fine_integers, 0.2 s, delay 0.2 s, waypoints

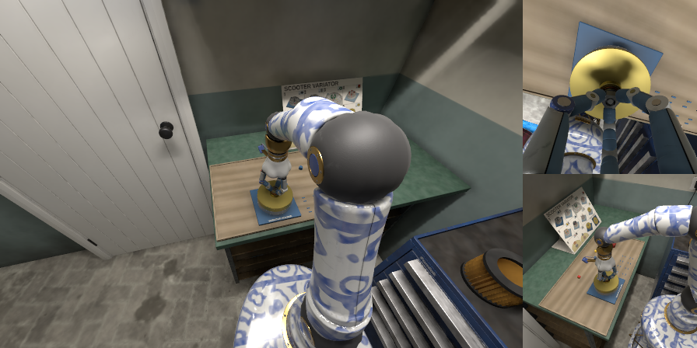R 451 29 105, 0 -1 -100, -10 -99 1, 17, tips 0 -15 147, 14 9 146, -15 8 146. Base. Head -8 47. Camera 19 140 645, 68 -10 -73, -14 -99 0
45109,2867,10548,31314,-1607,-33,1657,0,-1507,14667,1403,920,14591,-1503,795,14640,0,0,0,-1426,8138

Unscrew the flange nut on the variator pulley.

45075,2831,10610,28885,12181,0,266,0,-89,14000,-65,-13,13715,156,-128,13705,-12,-17,4,-1442,8143
